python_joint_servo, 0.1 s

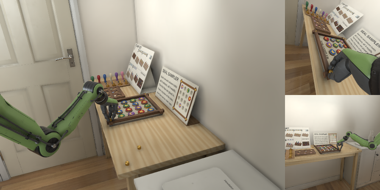R joints 28 -3 88 -79 -5, 625 -126 47, -1 0 -100, 100 9 -1, 8, tips 15 34 124, 24 57 125, 6 56 126, -10 41 57. Torso joints 688. Base. Camera -78 -804 561, 77 51 -39, 53 -85 -7
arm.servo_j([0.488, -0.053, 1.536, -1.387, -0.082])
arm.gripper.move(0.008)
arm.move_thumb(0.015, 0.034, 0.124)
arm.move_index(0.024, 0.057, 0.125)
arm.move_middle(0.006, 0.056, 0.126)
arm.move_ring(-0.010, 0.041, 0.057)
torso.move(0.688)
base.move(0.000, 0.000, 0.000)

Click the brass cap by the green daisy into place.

arm.servo_j([0.489, -0.054, 1.543, -1.393, -0.082])
arm.gripper.move(0.000)
arm.move_thumb(0.016, 0.038, 0.123)
arm.move_index(0.023, 0.056, 0.124)
arm.move_middle(0.006, 0.055, 0.125)
arm.move_ring(-0.010, 0.041, 0.056)
